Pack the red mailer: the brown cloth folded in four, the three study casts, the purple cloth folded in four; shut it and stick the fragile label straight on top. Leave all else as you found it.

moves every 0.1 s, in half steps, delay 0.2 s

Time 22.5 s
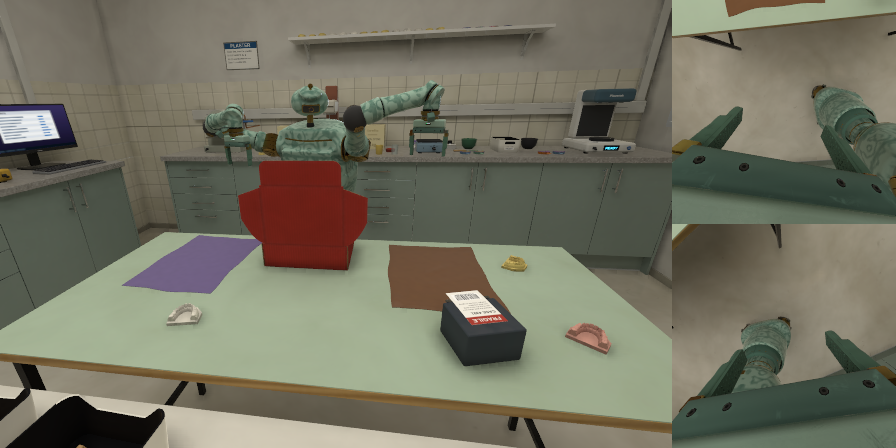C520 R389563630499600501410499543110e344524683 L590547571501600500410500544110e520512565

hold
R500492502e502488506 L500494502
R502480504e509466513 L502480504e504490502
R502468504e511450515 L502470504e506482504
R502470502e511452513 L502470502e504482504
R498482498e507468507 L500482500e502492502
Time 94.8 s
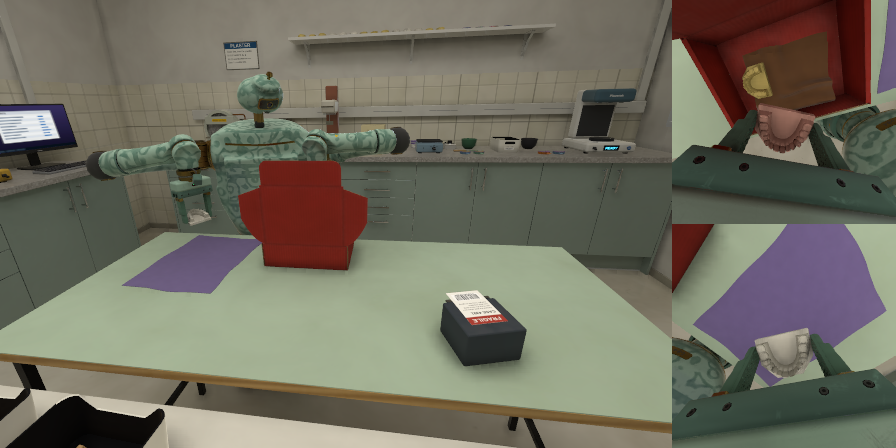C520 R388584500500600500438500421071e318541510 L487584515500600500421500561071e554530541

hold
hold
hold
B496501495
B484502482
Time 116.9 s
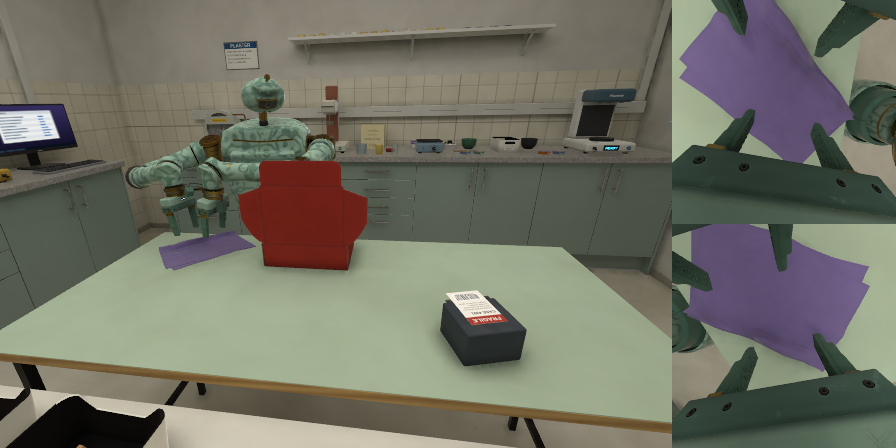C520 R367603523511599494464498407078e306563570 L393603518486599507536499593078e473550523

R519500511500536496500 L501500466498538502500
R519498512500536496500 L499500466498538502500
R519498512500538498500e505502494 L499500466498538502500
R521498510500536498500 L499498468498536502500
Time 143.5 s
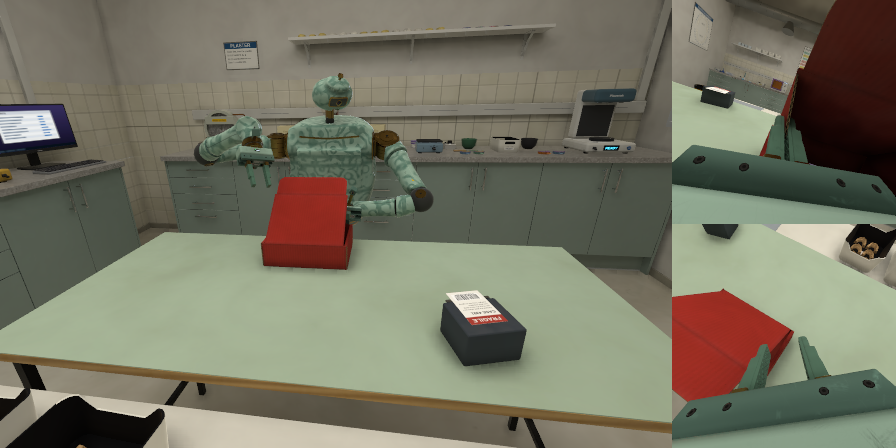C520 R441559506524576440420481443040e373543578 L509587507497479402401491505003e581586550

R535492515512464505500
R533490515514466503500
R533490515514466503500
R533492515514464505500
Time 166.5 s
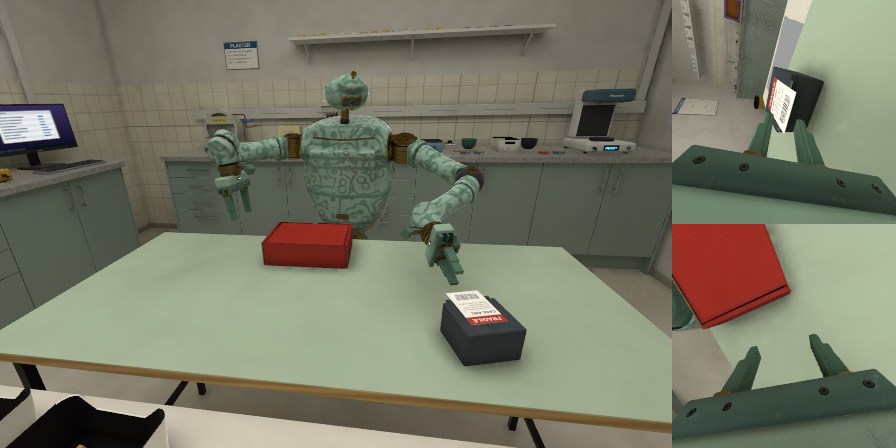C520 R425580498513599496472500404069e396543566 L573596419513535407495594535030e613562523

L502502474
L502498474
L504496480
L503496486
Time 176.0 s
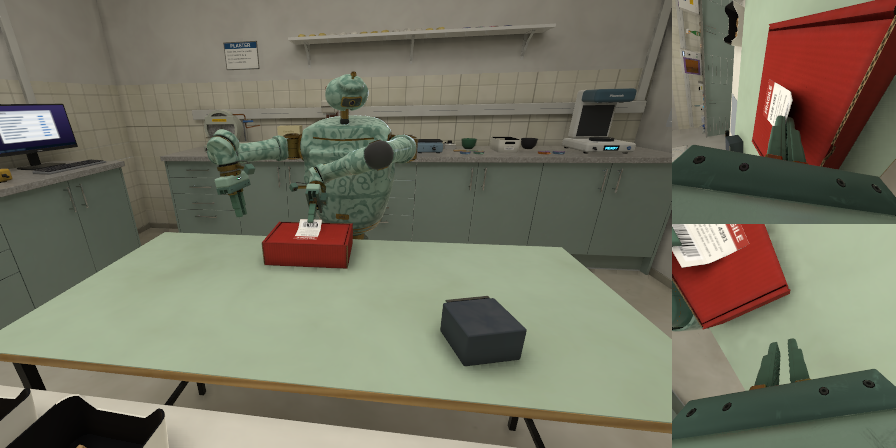C520 R425580498513599496472500404013e396543566 L479594513490557418507582556000e536537514

hold
L500498502500500500514
hold
hold
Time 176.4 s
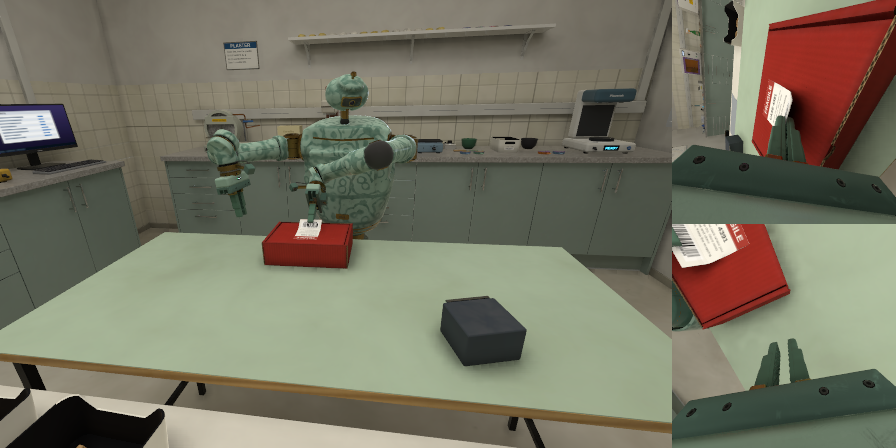C520 R425580498513599496472500404013e396543566 L479594513490557418507582557000e536537514

hold
hold
R506500502
R518504501500498500500 L500498502502500500500
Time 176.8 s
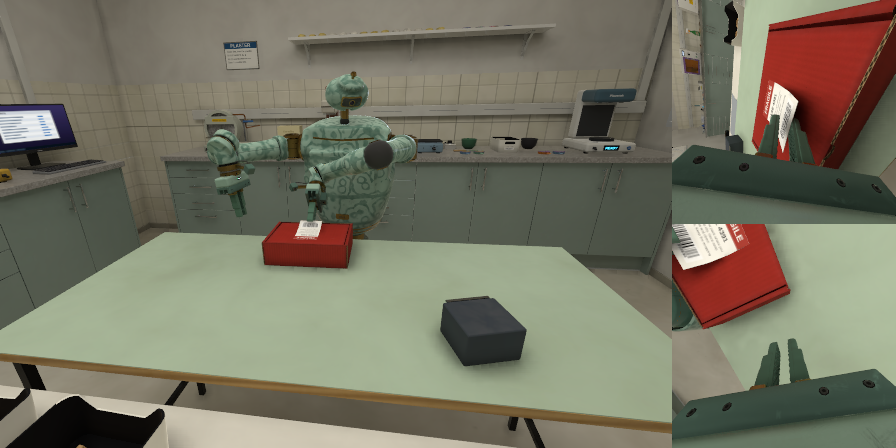C520 R425580498513599496472500404013e396543566 L479594513490557418507582557014e536537514

R550510496500496500500 L503496510504500500500
R580516494500492500500 L506492520508500499500
R600520494500490500500 L510486525512500499500
R608520495500490500500 L518482527514500497500
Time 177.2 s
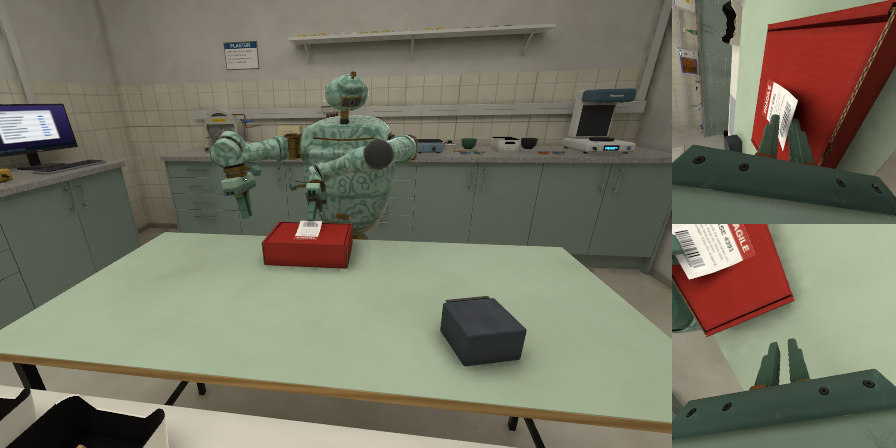C520 R430581498513599496473500404013e397543565 L479594513490558419507581558014e536537514

R612520493500490500500 L544476519518500497500
R610522493500490500500 L571470508520500498500e574476474
R612522493500490498500 L590464499522500498500e602482470
R606522493498490498500 L598464490522498496500e616486475
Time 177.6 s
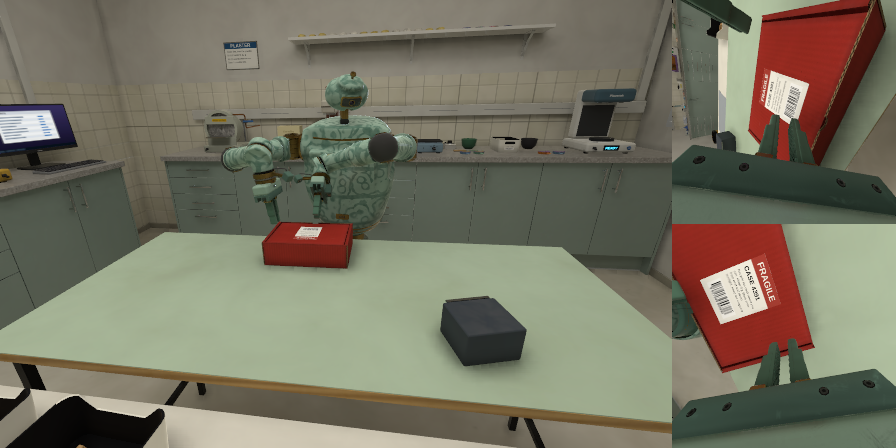C520 R455587496513599498481500402013e407545557 L486589519491568427508573567014e539532513

R584526495498492498500 L598466476516498497500e627496482
R556532497 L595470464512500497500
R528536500500498500500 L595474454510500497500
R510534503 L594474450508498497500
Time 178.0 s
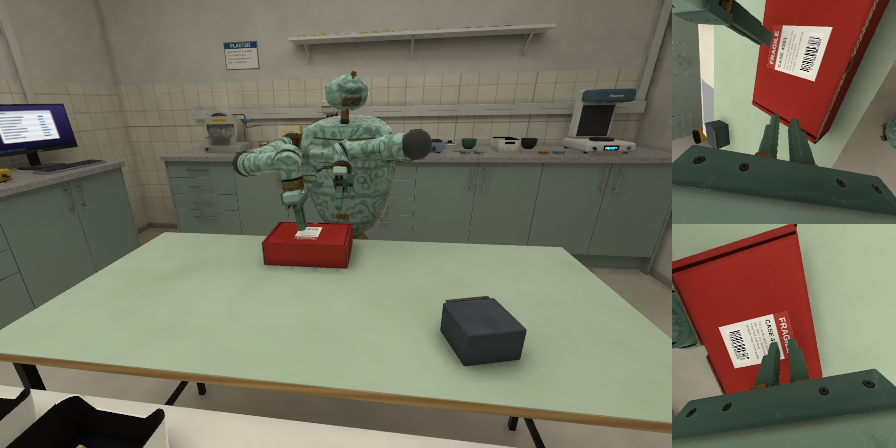C520 R475592494514599498488500401013e419548549 L506582516492577437509563577014e563529507

R502526506 L594474452506498498500e637532527
R498516506 L592474452508500497500e630534540
L594474452508500497500
R498504504 L590474453506498498500
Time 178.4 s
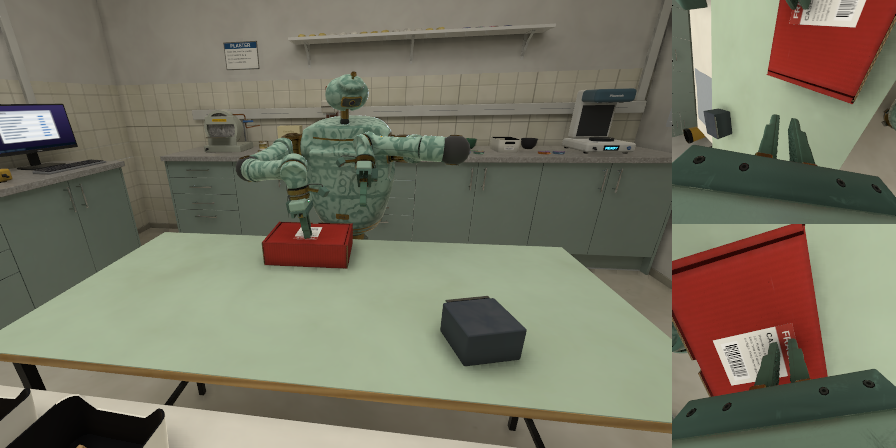C520 R477598495514599498488500401013e422552548 L526576506493582443510558581014e593534510

R501496512 L571480462504498500500
R502488522 L550484474504500500500
R501486534 L527490488
R503494540 L510496497
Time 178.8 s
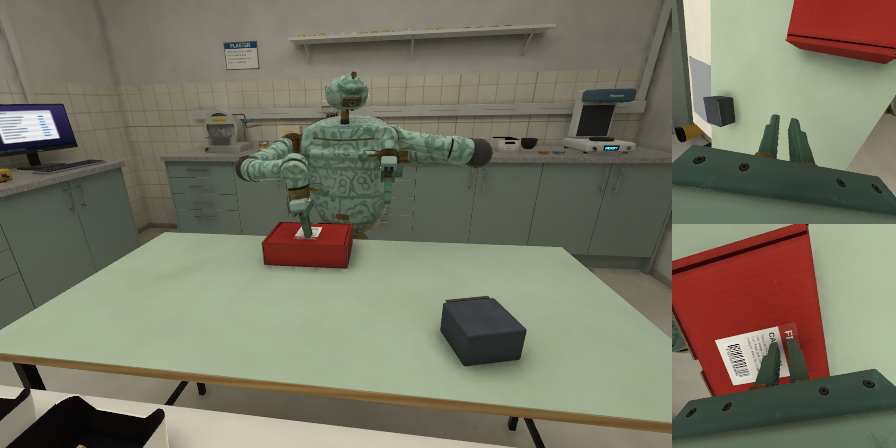C520 R478598496513599498488500401013e421553549 L543572497493584447510554584014e616539522

R503508534 L500500500
R502514522
R501514512
R500508506
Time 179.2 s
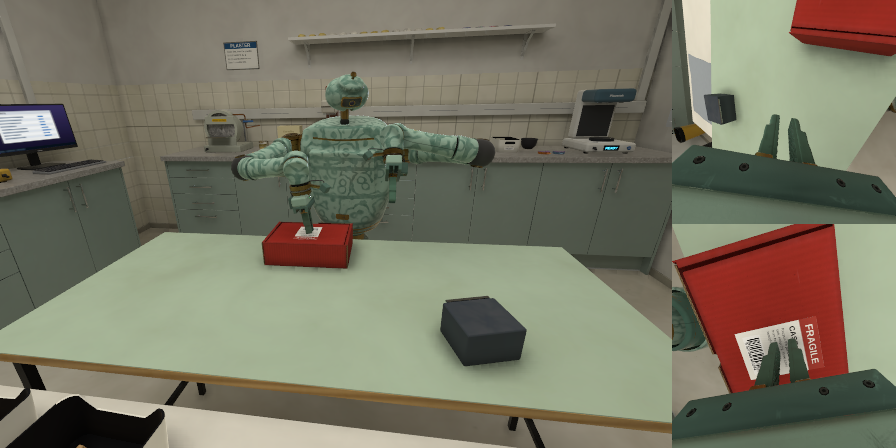C520 R478598503514599498488500401013e417552551 L545571496493585447510553584014e620539524

R500504506
R501498508
R501490518
R504484528
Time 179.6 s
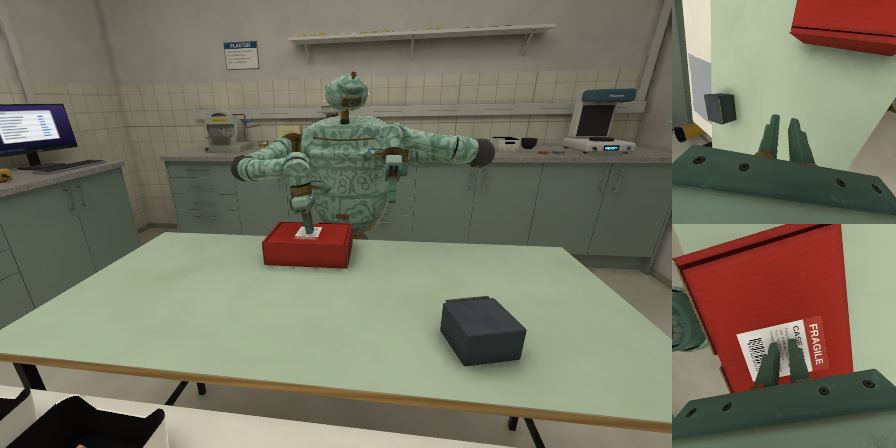C520 R478599504514599498488499401013e416553551 L545571496494585447510553584014e620539524

R505488536
R505500536
R502512528
R503516518
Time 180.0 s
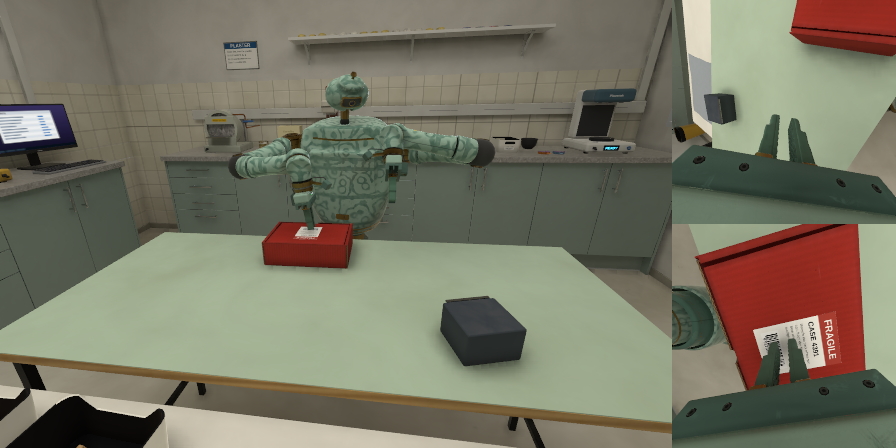C520 R479597510514599498488500401013e414551552 L545571496493585447510553584014e620539524

R501512508
R500506504
hold
hold
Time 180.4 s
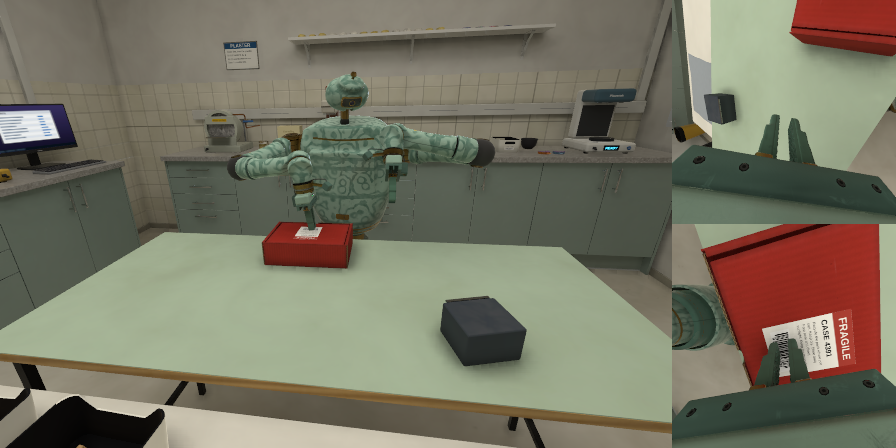C520 R479599513514599498488499401013e412552553 L545571496494585447510553584014e620539524

hold
hold
hold
L498498500
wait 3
R500492502502500500540 L500500502500500500540
R498476502502500500540 L500500502500500500540
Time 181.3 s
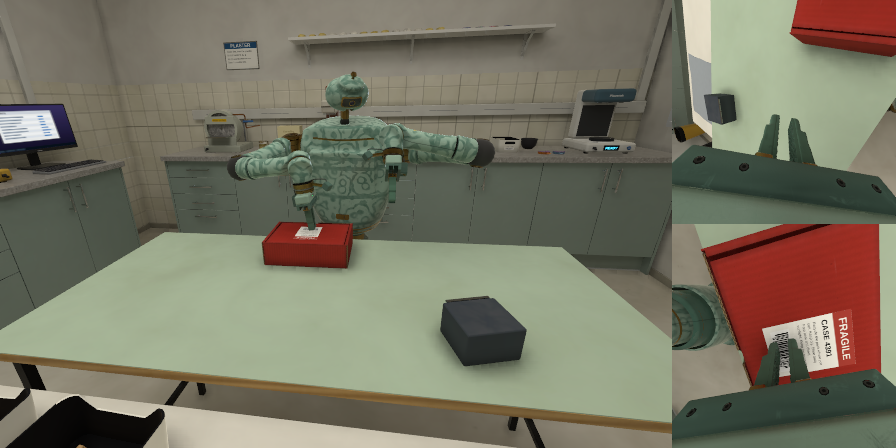C520 R479599513514599498488499401013e412552554 L545571496494585447510553584014e619539524

R488454503500500500540 L500498502500500500540
R472440502500500500534 L500498502500500500533
R448442502
R426452504
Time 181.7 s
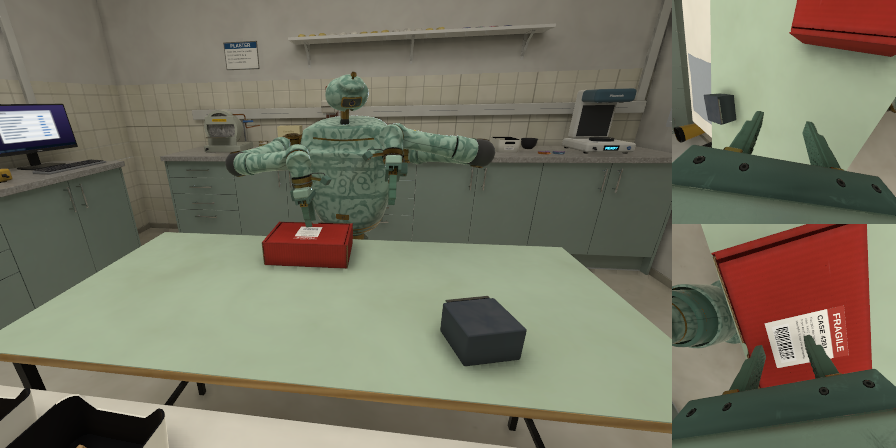C520 R478594513513599498488500401054e411549554 L545571496494585447510553584056e619539524

R412460505e449486542
R406462504
R404464504
R404466504
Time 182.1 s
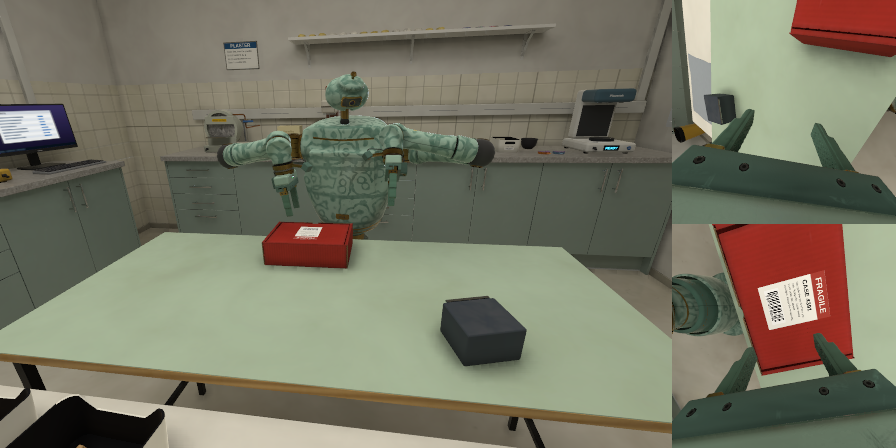C520 R462582514514599498488500401080e402543560 L545571496493585447510553584080e619539524

R404466504
R404466504
R408466505
R418470505
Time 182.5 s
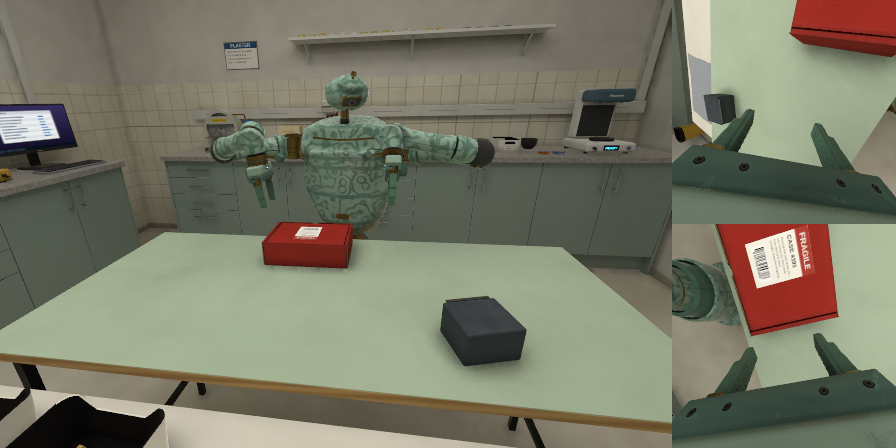C520 R441575515514599498488500401080e392539570 L545571496493585447510553584080e619539524

R440478503
R462486503
R482492501
hold
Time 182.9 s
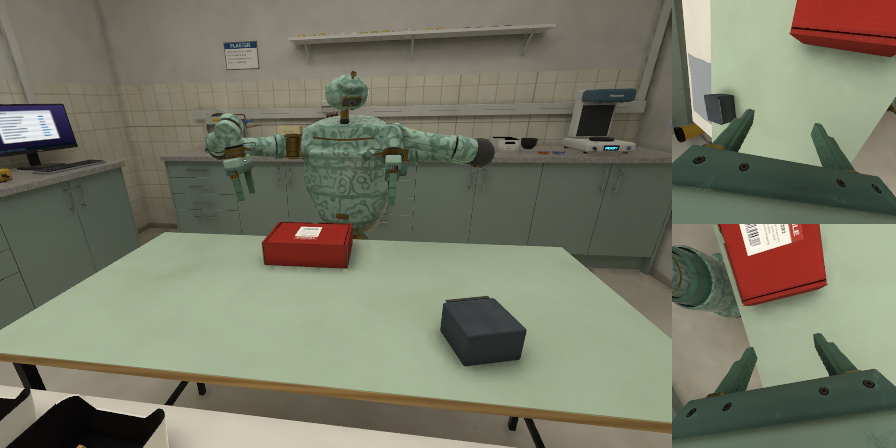C520 R426569515514599499488500401080e387536578 L545571496494585447510553584080e619539524

hold
hold
hold
hold
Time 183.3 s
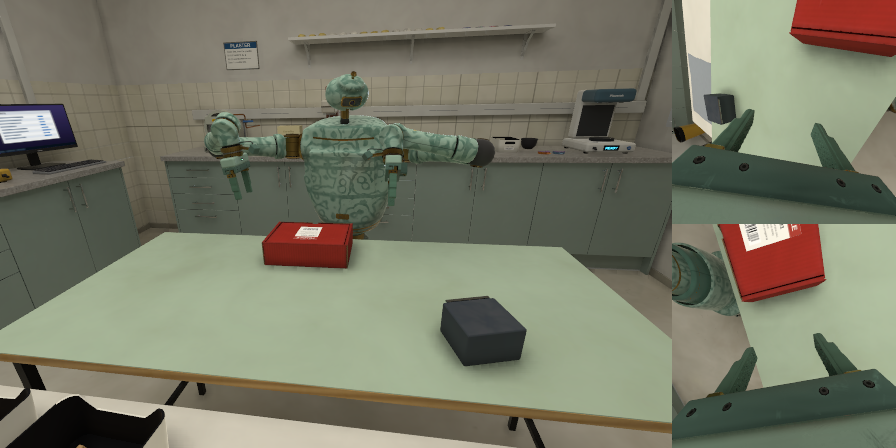C520 R424569515514599499488500401080e387536578 L545571496494585447510553584080e619539524

hold
hold
hold
hold
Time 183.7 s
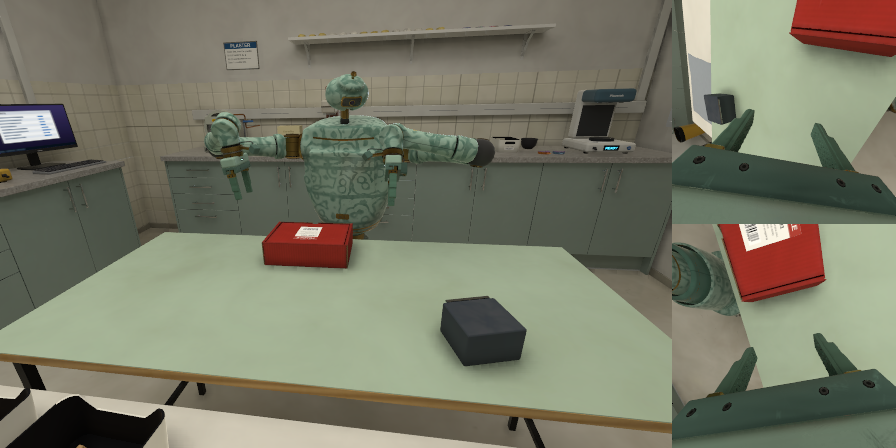C520 R424569515514599499488500401080e387536578 L545571496494585447510553584080e619539524

hold
hold
hold
hold
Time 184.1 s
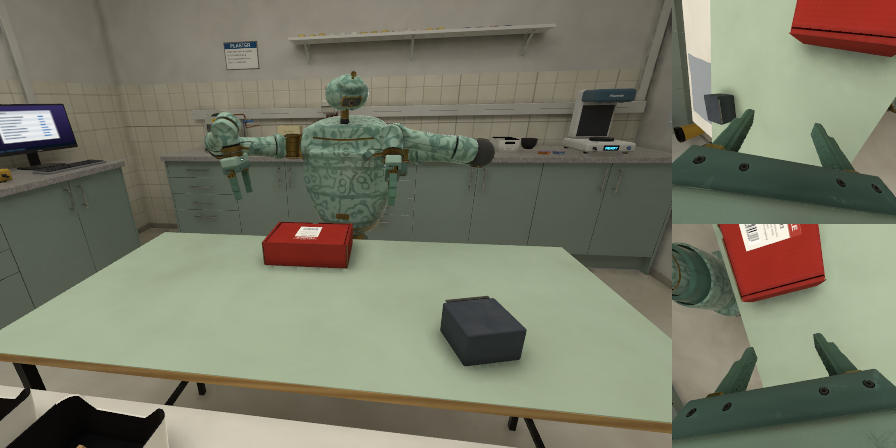C520 R424569515514599499488500401080e387536578 L545571496494585447510553584080e619539524

done
